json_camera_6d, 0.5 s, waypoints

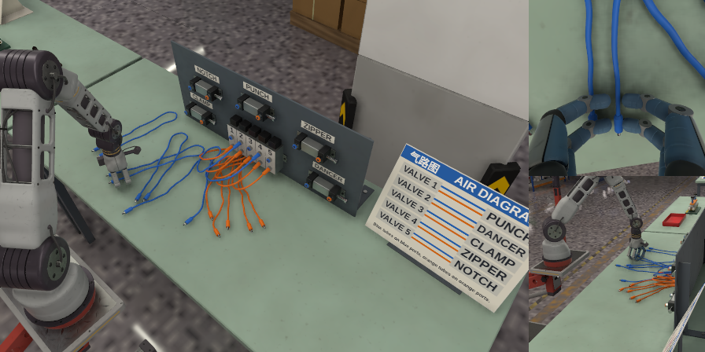R -514 13 1468, -7 64 77, 46 70 -54, 13, tips 19 -15 131, 18 14 131, -18 15 130, -18 -15 130. Base. Camera 1089, -2 -67 -74
{"arm": {"position": [-0.514, 0.013, 1.468], "rotation": [0.885, -0.311, 0.346, 0.460, 0.703, -0.543], "gripper": 0.013, "thumb": [0.019, -0.015, 0.131], "index": [0.018, 0.014, 0.131], "middle": [-0.018, 0.015, 0.130], "ring": [-0.018, -0.015, 0.130]}, "base": [0.000, 0.000, 0.000]}

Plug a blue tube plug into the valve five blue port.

{"arm": {"position": [-0.514, 0.014, 1.468], "rotation": [0.886, -0.311, 0.345, 0.459, 0.699, -0.548], "gripper": 0.001, "thumb": [0.019, -0.010, 0.129], "index": [0.018, 0.007, 0.128], "middle": [-0.018, 0.008, 0.127], "ring": [-0.018, -0.008, 0.128]}, "base": [0.000, 0.000, 0.000]}
